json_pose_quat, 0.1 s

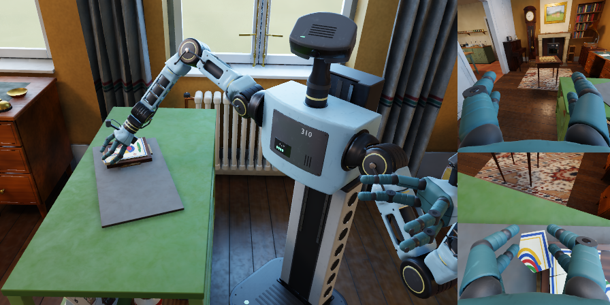R 416 -656 855, 67 -20 -71, -32 -95 -3, 41, tips 19 -29 130, 19 28 130, -19 32 131, -19 -32 131. L 361 372 1241, 85 -52 -7, -52 -85 -7, 112, tips 19 66 131, 19 -66 131, -19 -66 131, -19 66 131. Base. Camera 872 533 1644, -57 -62 -54, -75 67 2
{"right": {"position": [0.416, -0.656, 0.855], "rotation": [0.048, 0.913, -0.154, 0.374], "gripper": 0.041, "thumb": [0.019, -0.029, 0.130], "index": [0.019, 0.028, 0.130], "middle": [-0.019, 0.032, 0.131], "ring": [-0.019, -0.032, 0.131]}, "left": {"position": [0.361, 0.372, 1.241], "rotation": [0.162, 0.698, -0.220, 0.662], "gripper": 0.112, "thumb": [0.019, 0.066, 0.131], "index": [0.019, -0.066, 0.131], "middle": [-0.019, -0.066, 0.131], "ring": [-0.019, 0.066, 0.131]}, "base": [0.000, 0.000, 0.000]}

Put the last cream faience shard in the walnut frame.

{"right": {"position": [0.386, -0.708, 0.858], "rotation": [0.054, 0.908, -0.193, 0.369], "thumb": [0.019, -0.030, 0.130], "middle": [-0.019, 0.027, 0.130], "ring": [-0.019, -0.027, 0.130]}}
